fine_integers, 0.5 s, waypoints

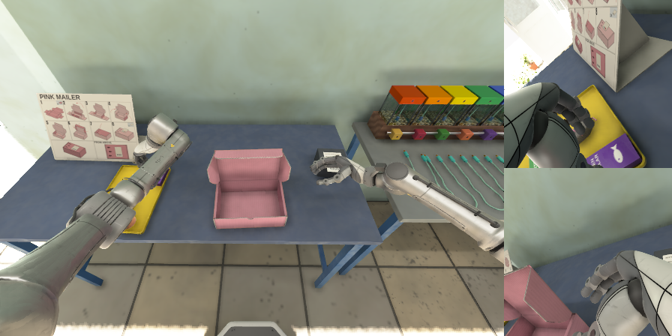R 609 -229 166, -10 90 -42, 100 9 -4, 48, tips 13 19 134, 25 83 135, 7 83 135, -11 84 131. L 735 404 88, 0 0 -100, -11 -99 0, 50, tips 13 -18 134, 25 -84 135, 7 -84 135, -11 -85 131. Base. Head 0 48. Camera 135 -1 729, 67 0 -75, 0 -100 0
60916,-22873,16614,-14563,-15464,-8820,4800,1339,1883,13373,2499,8263,13547,687,8343,13548,-1118,8359,13093,73534,40425,8786,31345,-1707,-13,5030,1319,-1772,13400,2480,-8433,13535,654,-8411,13518,-1124,-8463,13116,0,0,0,3,8365

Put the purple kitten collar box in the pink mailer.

60929,-22877,16611,-14561,-15463,-8822,4794,1354,1871,13374,2502,8251,13543,692,8386,13551,-1121,8344,13092,73314,40541,3587,31345,-1705,-33,4126,1396,-2380,13397,2482,-7837,13535,657,-7822,13520,-1127,-7867,13115,2,-4,-2,32,8360
